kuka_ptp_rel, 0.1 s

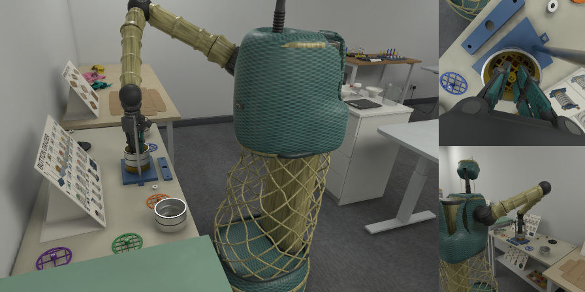R joints 123 36 39 124 100 52 -45, 597 -154 110, -1 0 -100, 89 45 -1, 17. Torso joints 631. Base. Camera 812 995 698, -42 -79 -45, -89 45 4

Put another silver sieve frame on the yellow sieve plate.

PTP_REL {A1 1.10, A2 0.40, A3 0.48, A4 0.19, A5 1.28, A6 0.93, A7 -0.72}
GRIP(42.0)
